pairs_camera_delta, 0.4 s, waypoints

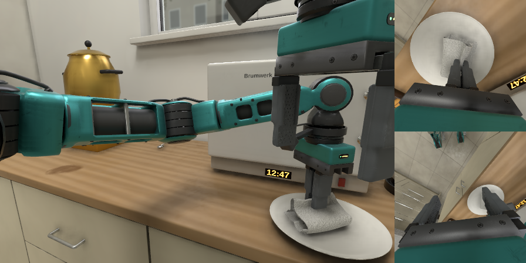R 127 16 218, 2 98 22, -33 -20 92, 94. L 237 136 423, 2 98 22, -19 -21 96, 8. Camera 280, -2 -98 -22

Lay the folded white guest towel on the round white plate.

R: position x=+0 y=+0 z=+0 | L: position x=+2 y=+20 z=-8 rotation rx=+0.0 ry=+0.3 rz=+0.0 grip=+1
